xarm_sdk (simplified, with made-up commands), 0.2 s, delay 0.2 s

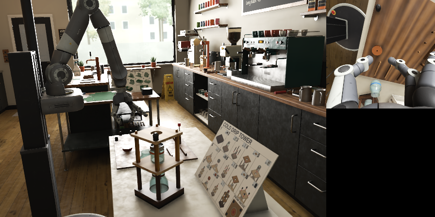R 392 39 966, 4 0 -100, 98 18 4, 41, tips 0 -33 176, 30 124 157, 0 31 178, -30 124 157. Base. Camera 119 -1527 1427, 30 92 -25, 95 -32 -4
arm.set_servo_cartesian([391.9, 39.3, 966.0, 177.5, 0.3, 100.4])
arm.set_gripper_position(229)
arm.move_thumb(0.0, -33.2, 175.6)
arm.move_index(30.3, 124.5, 157.3)
arm.move_middle(0.0, 31.1, 177.6)
arm.move_ring(-30.3, 124.5, 156.9)
base.move(0.0, 0.0, 0.0)

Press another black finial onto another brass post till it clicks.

arm.set_servo_cartesian([367.5, 131.1, 933.0, 177.5, -0.2, 98.3])
arm.set_gripper_position(228)
arm.move_thumb(0.0, -33.2, 175.5)
arm.move_index(30.3, 124.5, 157.4)
arm.move_middle(0.0, 30.4, 177.5)
arm.move_ring(-30.3, 125.4, 156.9)
